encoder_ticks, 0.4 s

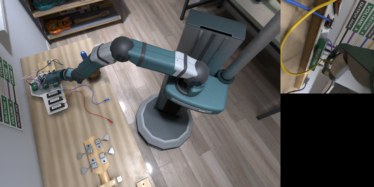R joints 76 66 74 -36 -74, 223 -785 876, -39 -85 -36, 90 -43 6, 0, tips 17 36 105, 19 55 108, 6 45 62. Torso joints 620. Base. Camera 521 -112 1712, -41 -12 -90, -36 93 3
2915,2800,2892,1641,1201,0,17,36,105,19,55,108,6,45,62,620,0,0,2048

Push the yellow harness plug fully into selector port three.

2916,2806,2888,1640,1201,0,20,54,95,23,37,96,6,45,62,620,0,0,2048
